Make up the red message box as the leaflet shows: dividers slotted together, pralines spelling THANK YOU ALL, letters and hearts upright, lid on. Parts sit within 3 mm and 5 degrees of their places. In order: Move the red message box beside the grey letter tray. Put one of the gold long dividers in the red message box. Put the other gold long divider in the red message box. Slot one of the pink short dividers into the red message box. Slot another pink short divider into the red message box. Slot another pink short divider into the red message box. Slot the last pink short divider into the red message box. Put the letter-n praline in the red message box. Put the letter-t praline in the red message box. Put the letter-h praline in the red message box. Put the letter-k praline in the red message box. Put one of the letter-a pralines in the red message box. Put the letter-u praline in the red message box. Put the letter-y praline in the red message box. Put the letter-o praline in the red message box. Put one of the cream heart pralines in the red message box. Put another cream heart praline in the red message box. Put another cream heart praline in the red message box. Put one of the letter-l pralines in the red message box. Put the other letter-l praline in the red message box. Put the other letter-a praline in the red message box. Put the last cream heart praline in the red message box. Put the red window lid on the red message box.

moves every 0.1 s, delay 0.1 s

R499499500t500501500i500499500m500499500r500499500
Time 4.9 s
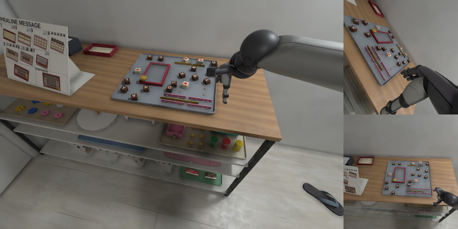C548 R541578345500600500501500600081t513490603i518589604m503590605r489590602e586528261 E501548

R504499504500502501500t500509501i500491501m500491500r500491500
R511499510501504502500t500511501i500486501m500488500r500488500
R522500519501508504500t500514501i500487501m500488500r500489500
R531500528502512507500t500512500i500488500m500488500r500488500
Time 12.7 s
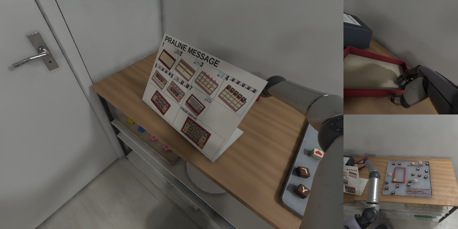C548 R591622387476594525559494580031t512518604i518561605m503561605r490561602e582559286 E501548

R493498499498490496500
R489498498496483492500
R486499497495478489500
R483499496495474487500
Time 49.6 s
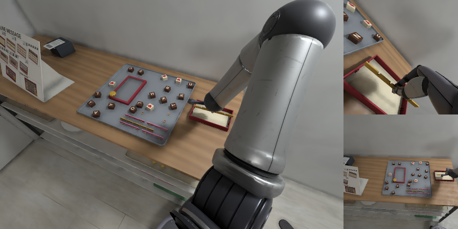C552 R548636363505600508550491586000t513533605i514543605m505537555r492536549e549527309 E454552

hold
hold
hold
hold
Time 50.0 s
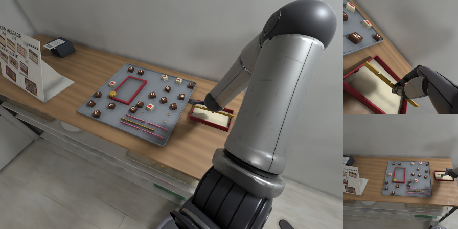C552 R548636363505600508550491586000t513533605i514543605m505537555r492536549e548527309 E454552

R498502500
R498506500
R498511500
R499513500
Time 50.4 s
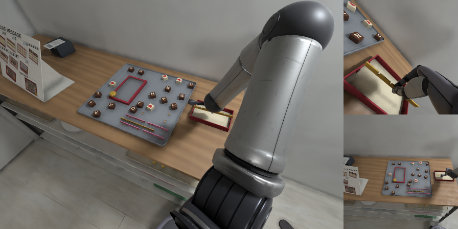C552 R548638363505600508550491586000t513533605i514543605m505537555r492536549e549529310 E454552

R500511500
R500507499
hold
hold
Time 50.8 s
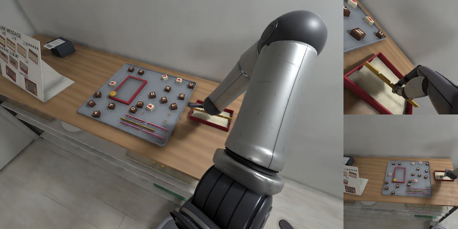C552 R548641363505600508550491586000t513533605i514543605m505537555r492536549e551531311 E454552

hold
hold
hold
R499500500
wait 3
